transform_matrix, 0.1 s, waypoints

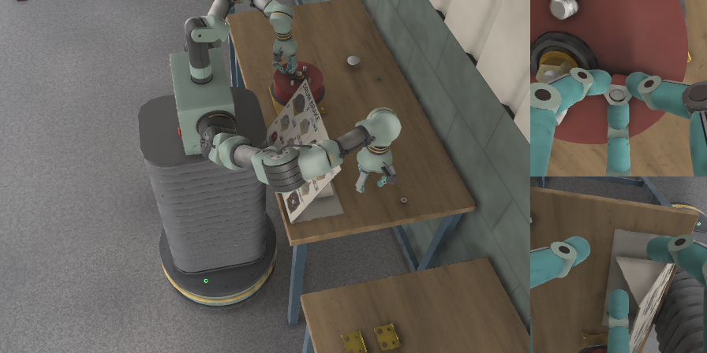R 443 -428 323, 1 0 -100, -93 36 0, 50, tips 0 -33 147, 28 16 147, -28 17 146. L 379 288 144, 10 -9 -99, -99 -1 -10, 14, tips 0 15 145, 14 -7 147, -13 -8 146. Base. Camera -30 -1243 1518, 12 59 -80, 98 -20 0
right matrix: -0.364 -0.931 0.006 0.443 -0.931 0.364 0.005 -0.428 -0.007 -0.004 -1.000 0.323; gripper: 0.050; thumb: 0.000 -0.033 0.147; index: 0.028 0.016 0.147; middle: -0.028 0.017 0.146
left matrix: -0.001 -0.995 0.104 0.379 -0.996 -0.009 -0.093 0.288 0.094 -0.103 -0.990 0.144; gripper: 0.014; thumb: 0.000 0.015 0.145; index: 0.014 -0.007 0.147; middle: -0.013 -0.008 0.146
base: 0.000 0.000 0.000

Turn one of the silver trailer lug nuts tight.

right matrix: -0.361 -0.932 0.006 0.444 -0.932 0.361 0.003 -0.428 -0.005 -0.004 -1.000 0.323; thumb: 0.000 -0.034 0.147; index: 0.029 0.016 0.147; middle: -0.028 0.017 0.147
left matrix: 0.096 -0.990 0.105 0.379 -0.990 -0.106 -0.094 0.288 0.104 -0.095 -0.990 0.152; gripper: 0.015; thumb: 0.000 0.016 0.145; index: 0.015 -0.008 0.147; middle: -0.014 -0.009 0.146
base: 0.000 0.000 0.001
